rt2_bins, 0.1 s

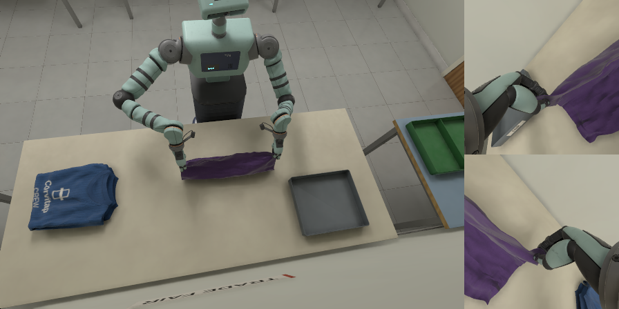R 545 -232 157, -1 0 -100, 100 0 -1, 0, tips 13 36 102, 17 46 104, 4 45 104. L 542 211 159, -2 0 -100, -100 0 2, 0, tips 14 -37 102, 18 -45 104, 3 -44 104. Base. Camera 955 -130 1202, -39 12 -92, 15 99 6

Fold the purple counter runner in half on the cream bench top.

0 127 128 136 128 124 128 255 128 128 128 128 128 128 128 128 128 128 128 136 128 123 128 255 128 128 128 128 128 128 128 128 128 128 128 128
